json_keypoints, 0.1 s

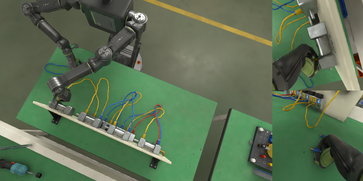R 368 -106 846, -13 41 -90, 95 32 0, 1, tips 18 34 106, 19 57 107, 7 44 70, -10 40 62, -21 39 56. L 654 -58 1045, 31 -66 -69, 13 -68 72, 0, tips 11 -39 104, 18 -60 108, 7 -45 62, -10 -43 56, -22 -42 51. Base. Camera 653 462 2110, -22 -9 -97, -39 92 0
{"right": {"points": [383.8, -155.1, 954.5, 358.0, -109.4, 846.0, 377.8, -102.8, 846.1], "thumb": [17.8, 34.3, 105.6], "index": [19.2, 56.8, 107.1], "middle": [6.7, 43.5, 70.3], "ring": [-10.0, 39.9, 62.4], "little": [-20.9, 39.4, 56.0]}, "left": {"points": [616.8, 20.7, 1127.2, 655.5, -65.0, 1052.0, 652.9, -51.3, 1037.7], "thumb": [11.4, -38.7, 103.8], "index": [18.1, -59.7, 108.0], "middle": [6.7, -44.9, 62.5], "ring": [-9.9, -43.0, 55.6], "little": [-21.8, -41.6, 50.5]}, "base": [0.0, 0.0, 0.000]}

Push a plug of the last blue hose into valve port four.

{"right": {"points": [385.7, -155.4, 953.5, 359.9, -109.5, 845.1, 379.3, -103.0, 845.2], "thumb": [18.9, 44.3, 100.5], "index": [20.6, 45.7, 101.3], "middle": [6.7, 43.5, 68.2], "ring": [-10.0, 39.9, 59.8], "little": [-20.4, 40.0, 54.0]}, "left": {"points": [621.8, 21.1, 1129.5, 661.3, -64.9, 1055.0, 658.8, -50.9, 1040.3], "thumb": [20.7, -57.8, 91.2], "index": [23.5, -35.3, 91.5], "middle": [6.7, -44.1, 63.1], "ring": [-10.2, -42.5, 55.9], "little": [-21.4, -41.4, 50.8]}, "base": [-0.2, 0.0, 0.000]}
